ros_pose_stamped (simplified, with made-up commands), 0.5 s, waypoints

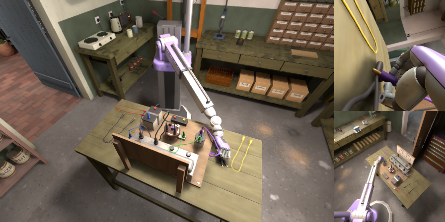R 898 421 864, 63 -25 -73, 68 63 37, 0, tips 17 34 105, 18 62 105, 6 36 87, -9 31 78, -18 32 71. Base. Camera 1377 167 1762, -69 -10 -72, -12 99 -2
pose: {position: {x: 0.8977, y: 0.4212, z: 0.8639}, orientation: {x: 0.429, y: 0.827, z: 0.037, w: 0.363}}
gripper: {position: 0.0004}
thumb: {thumb_x: 0.0173, thumb_y: 0.0337, thumb_z: 0.1048}
index: {index_x: 0.0183, index_y: 0.0621, index_z: 0.1049}
middle: {middle_x: 0.0062, middle_y: 0.0361, middle_z: 0.0867}
ring: {ring_x: -0.0088, ring_y: 0.0314, ring_z: 0.0784}
little: {little_x: -0.0184, little_y: 0.0319, little_z: 0.0706}
base: {forward: 0.0000, left: 0.0000, turn_left: 0.000}

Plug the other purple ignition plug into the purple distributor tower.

pose: {position: {x: 0.8926, y: 0.4244, z: 0.8828}, orientation: {x: 0.429, y: 0.827, z: 0.037, w: 0.363}}
gripper: {position: 0.0003}
thumb: {thumb_x: 0.0186, thumb_y: 0.0465, thumb_z: 0.0972}
index: {index_x: 0.0204, index_y: 0.0488, index_z: 0.0966}
middle: {middle_x: 0.0063, middle_y: 0.0329, middle_z: 0.0789}
ring: {ring_x: -0.0086, ring_y: 0.0295, ring_z: 0.0714}
little: {little_x: -0.0158, little_y: 0.0298, little_z: 0.0630}
base: {forward: -0.0001, left: -0.0001, turn_left: 0.000}
